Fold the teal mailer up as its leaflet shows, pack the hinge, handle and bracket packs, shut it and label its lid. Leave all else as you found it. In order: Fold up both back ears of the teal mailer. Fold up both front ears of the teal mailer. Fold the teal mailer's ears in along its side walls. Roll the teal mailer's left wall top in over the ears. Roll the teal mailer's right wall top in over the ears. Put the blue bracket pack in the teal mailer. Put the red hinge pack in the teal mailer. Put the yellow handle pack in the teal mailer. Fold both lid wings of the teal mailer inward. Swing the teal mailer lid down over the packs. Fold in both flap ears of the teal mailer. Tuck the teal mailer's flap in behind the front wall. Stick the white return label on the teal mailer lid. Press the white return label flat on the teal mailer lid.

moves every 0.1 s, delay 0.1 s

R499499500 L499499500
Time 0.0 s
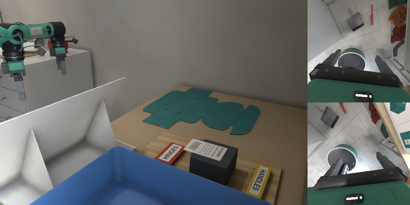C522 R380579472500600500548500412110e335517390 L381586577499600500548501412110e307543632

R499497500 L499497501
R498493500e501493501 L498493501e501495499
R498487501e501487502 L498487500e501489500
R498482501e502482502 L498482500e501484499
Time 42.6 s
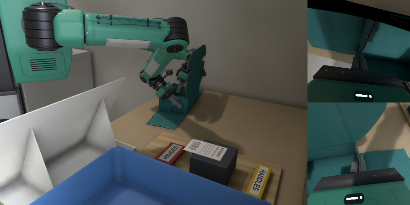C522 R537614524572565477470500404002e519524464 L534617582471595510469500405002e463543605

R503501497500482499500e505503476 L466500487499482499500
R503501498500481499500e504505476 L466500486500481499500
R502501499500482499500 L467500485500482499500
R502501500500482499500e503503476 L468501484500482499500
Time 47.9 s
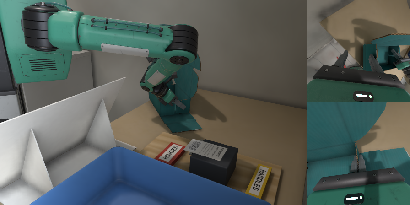C522 R539613524573565519524501403002e522526440 L519591594547584474507467406067e410540650

L507497460511495503500
L507502460513494503500
L507509463514493503500
R500501499 L506516466514493503500
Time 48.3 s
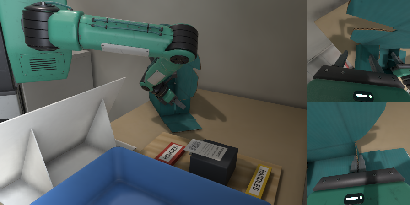C522 R539613524573565519524501403002e522526440 L522592578545589493516485403067e427541642

L504525473513494503500
L502532480510495503500e529511476
L500530490506497502500e516511484
L499524498
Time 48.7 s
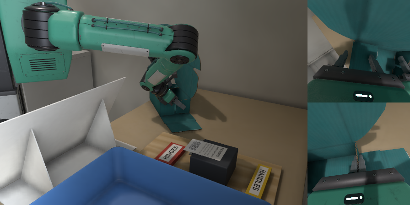C522 R539614524573566519524500403002e522526440 L524603569542590510524500403067e438546633

L497520503
L497519504500500500493
R500501499500500498500 L497517505
L498515506500500501489
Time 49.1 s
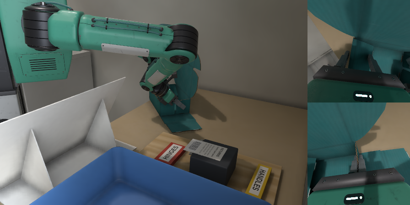C522 R539614524573566519525501403002e522526440 L523611571542590510524500403060e436550632

L498512507
L498509508500500500489
L497507507
L497505507501500500489
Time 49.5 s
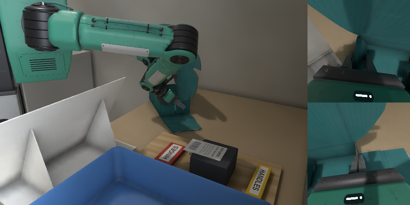C522 R539614525573566519525501403002e522526440 L522615574542590509524499403031e434551633

L498504506
L498505506501500501490
L497509506501499501490
L497514506502499501490
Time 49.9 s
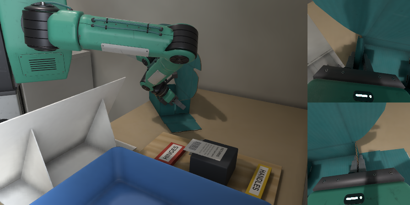C522 R539614524572566519525501403002e522526440 L522615575542590508523498403023e433551634

L497517505502499501490
L499517502502500501492
L500511501
L500514501501499501500e503503496
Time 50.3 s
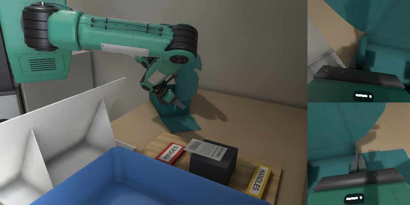C522 R539614524573566519525500403002e522526440 L522619576542590509523500403013e432553634

L499518501e502505496
L499520501e501507496
L499518501500499500506
hold
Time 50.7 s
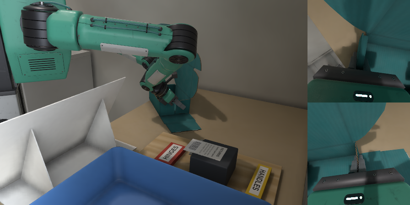C522 R539614524573566519525501403002e522526440 L522620576541591509523500403013e433552633

hold
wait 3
R500499499500500497524
R499495499 L500514501
R493475497 L500508501
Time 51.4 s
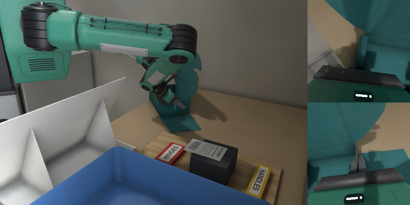C522 R538613524573565519525500403026e522526440 L522620576541591509523500403012e433553633

R489455493501500500474e502472485 L500502501
R493454483502498508500e501462466 L500500501
R499468473502495517500
R505484464504492524500
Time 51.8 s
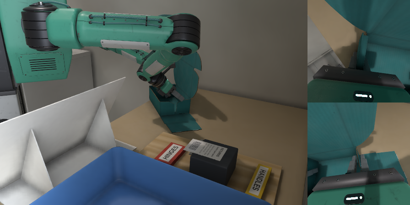C522 R536599519568570521527503404000e522513426 L522620576540591509524499403012e433553634

R509494459506491527500e482476428 L500500499501500499500
R511504456508491524500e478486432
R512513455509491518500e476502438
R513523452511492511500e473519441
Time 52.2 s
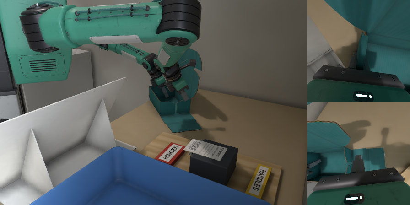C522 R539597502537586535535523409000e513508397 L522620576540591510524500403012e433553634

R512530451512493506500e472527447
R511533452512494503500e472527456
R510530455512494503500e476520467 L499500500
R506520470508496502500
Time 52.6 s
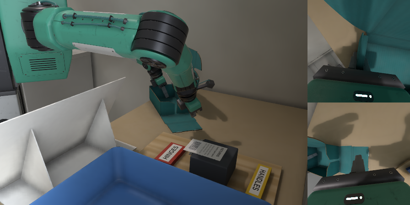C522 R545610483525581553541541418000e501518378 L522620576540591510524500403012e433552633

R503507489
R499500500
hold
hold
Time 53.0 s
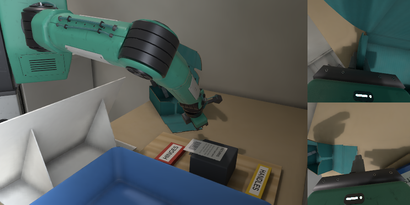C522 R546613477523578558542546422000e499518376 L522620576540591510524500403012e433553633

R498504498e499506499 L499500501498500498500
R498510495e498513499 L499500501495500498500
R497513498e500512501 L499501501493500497500
R497511505 L499500501492500497500
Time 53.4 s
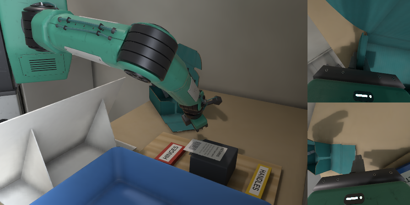C522 R546617476523579558542546421000e498522375 L522620576541591504524494403012e431553635

R496507515500501499500 L499500501494500497500
R494501522
R493486522
R494470518
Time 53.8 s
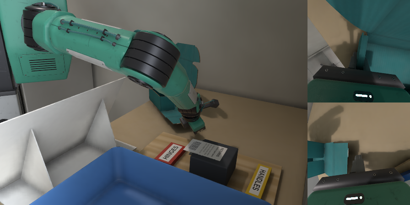C522 R544617483523578557541545421000e501524378 L522620576543591500524488404012e428553636

R495460517 L500501500502501499500
R494460520500499500535 L500500499504501499500
R494462523499500500500e509485511 L500500499505501500500
R495464525496502499540 L500501499504500500500
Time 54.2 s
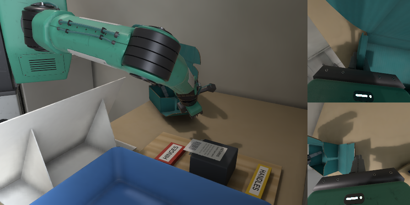C522 R542601490524579557541545421032e502519379 L522620576541591504524494403012e430553635

R495468529494503498536 L500500499505500500500
R494475533492504498500 L500500499505500500500
R492483536491504498500 L500500499504500500500
R490489539491504498500e526491549 L500500500
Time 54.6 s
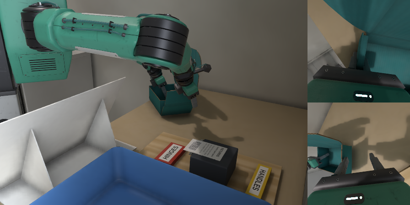C522 R540591503529584546538534414068e510515391 L522620576540591510524500403012e433553634

R488495539489505497500
R487500538487506496500
R487508536486507496500
R488515534486507496500e516502570
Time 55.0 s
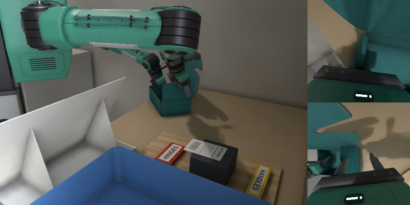C522 R536590517535588531533519408068e520513415 L522620576540591510524500403012e433552633

R489525527487506497500e510507563 Le501501500
R491531520489505497500e506513553 Le501500499
R495530510493503498500e502515535 L500500499
R498525501
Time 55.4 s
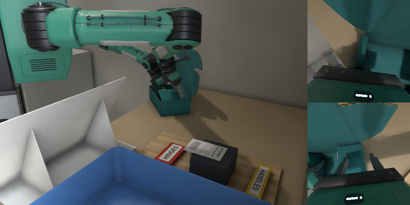C522 R533602528541590511525500403068e523517437 L522620576540591510524500403012e433552633

R500520496
R500519494500500501492
R501518494
R502516493500500500490
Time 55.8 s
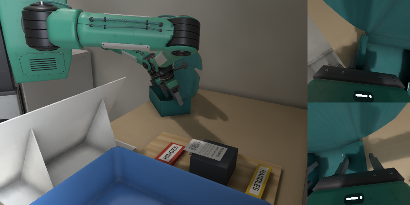C522 R533609527541591511525500403060e522522437 L522620576540591510524500403012e433552633

R501513492
R501510491500500500489
R501507492
R502505492499500500488
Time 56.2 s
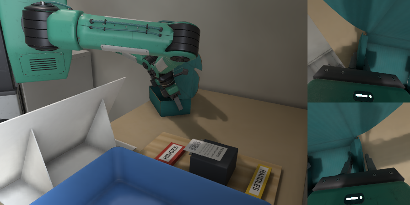C522 R533614525541590512525501403040e522524435 L522620576540591510524500403012e433552633

R502506491e500500498
R502506491499500500480
R502510490
R502515492
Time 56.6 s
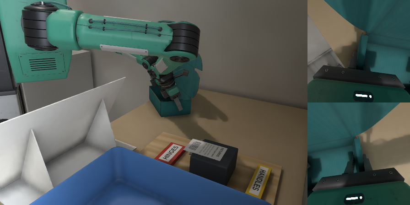C522 R534615523541590512525502403013e522524433 L522620576540591510524500403013e433552633

R501517495
R501518495
R501520495499501500495 L501502501
R501523495499501500506 L501505501
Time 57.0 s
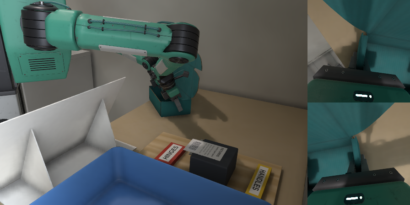C522 R534616523541590512525501403013e522525434 L522620576540591509524500403012e433553633

R501526495 L502509500
R501525495 L501514501501501499500
R502517496 L501515501
hold
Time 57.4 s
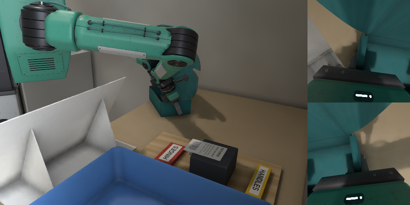C522 R534620522540591511525501403013e522528434 L522620575540591510524500403013e434553632

hold
R503508497499500499504e500502502 L501508501501500499504
R504502496e501496501 L502502501
R509500495 L507500500
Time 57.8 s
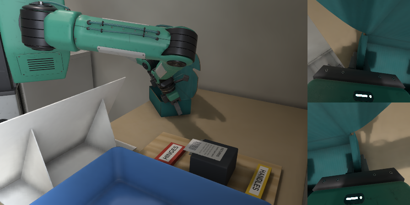C522 R534620522540591511525501403013e522527434 L522620575540591510524500403012e434553633

R516500493 L513500498
R518500492 L515500496e511498491
R517500492 L514500497501500499500e511497491
R511500494 L509500499
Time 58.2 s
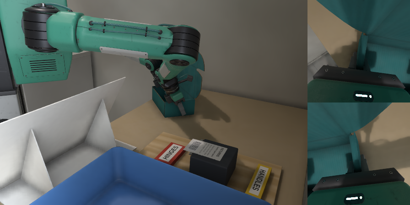C522 R539620521540591511526501403012e522525432 L527620574540591510524500403012e438553630

R505500497
R502500498
hold
R501499498500501499520 L499499502501500499520
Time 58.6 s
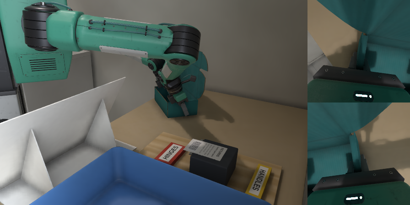C522 R541620520540591511526501403012e522525432 L529620573540591510524499403012e438553629

R501493499 L500493502
R500483501500500499500 L500482501
R496463502 L497462498
R493447497500500500540e501469490 L491445499500500499528e500476511
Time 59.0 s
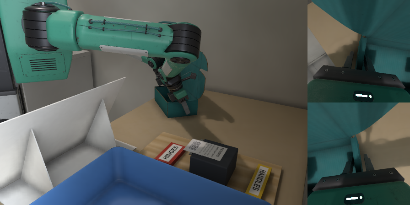C522 R541613521541591511526500403032e522522431 L529613573541591510524500403032e438550631

R492443486500502501540e499466481 L483440506e492472518
R494451474500505502523e496472471 L476447516501502499500e481474523
R498468458501513507500e492483460 L470462531501504497500e463480530
R501484446502521512500e489492454 L466477542501506495500e448484534
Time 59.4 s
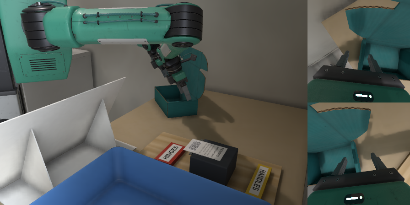C522 R539593510537592508517502401077e520509418 L520591580544589510522500402060e430539641

R503495439502524513500e486499452 L463487548501507495500
R504499437502524512500e482502449 L462490549501507495500
R505501436502523512500e479504450 L461491549501506495500
R505500437501522512500e478505454 L461492549501506495500
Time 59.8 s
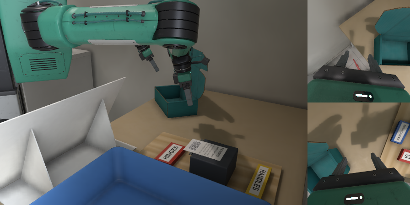C522 R541592481519598501478505403077e512510396 L502586603552585506511500401060e402533654

R507497438501522512500e477501458 L462490550501506495500
R507500438501521512500e476502462 L464493546500506495500
R507508441502519511500e477507467 L477496529
R508518445501516509500e479509472
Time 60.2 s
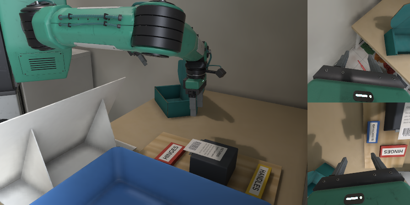C522 R543592459505600500453502412077e502511379 L490584619557582502505500400060e376525657

R508534454500510505500 L501499500501500500500
R506544466
R502529481
R499510493
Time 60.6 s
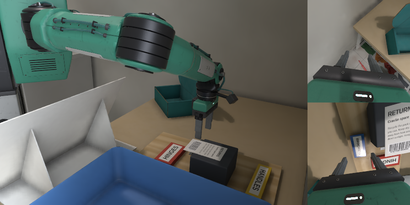C522 R546607444500600500445500416077e497516373 L491584619557582503504500400060e376526657

R499499500
hold
hold
hold
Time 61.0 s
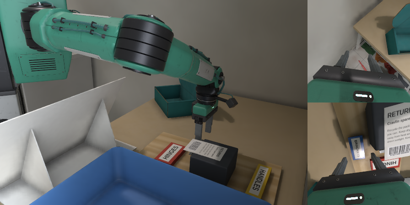C522 R546607444500600500445500416077e497516373 L491584619557582503505500400060e376526657

R500499501
L499500500
hold
R499500500
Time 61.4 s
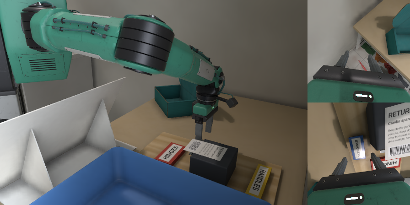C522 R546607444500600500445500416077e497516373 L491584619557582503505500400060e376526657

hold
hold
R501513499500501500500
R502527499500502500500
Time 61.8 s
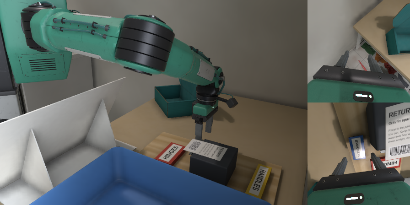C522 R547609444500600500445500417077e498517374 L491584619557582503505500400060e376526657

R501530499
R500522500500501500470e507506509
R499511500
hold
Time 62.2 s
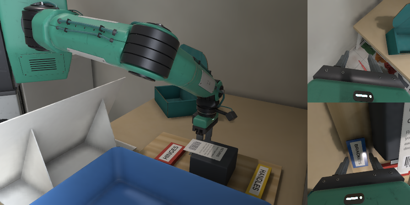C522 R547619444499600500443499418050e500520377 L491584619557582503505500400060e376525657

hold
hold
hold
R499474501
R498448505
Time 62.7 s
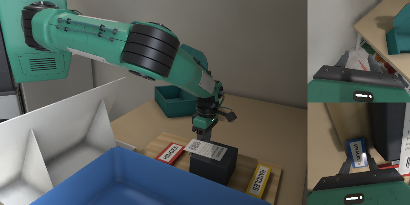C522 R547615444499600499443499418049e499519376 L491584619557582503505500400060e376525657

R496437516501500499500e497480496 Le502501500
R493444529501499500500e505481506
R491459544500494500500e516485520
R489476555499489500500e525491533
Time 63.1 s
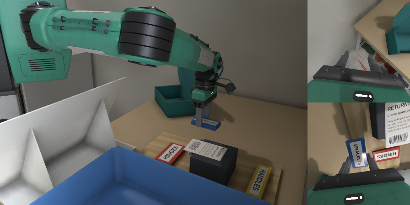C522 R545593456500600500446501416049e501511378 L491584619557582503505500400060e376526657

R486490561500486500500e529494543
R486496562500485500500
R485500562500484500500
R486500563501483500500
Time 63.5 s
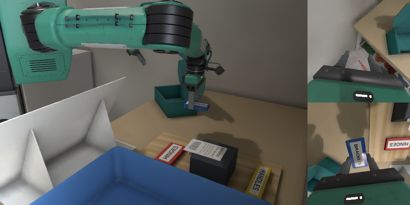C522 R539591485500600499468500405049e512510396 L491584619557582503505500400060e376526657

R486502562501484500500e522503555
R485502562500484500500e519501557
R486502561500484500500e515501557
R485503561501484500500e511505558
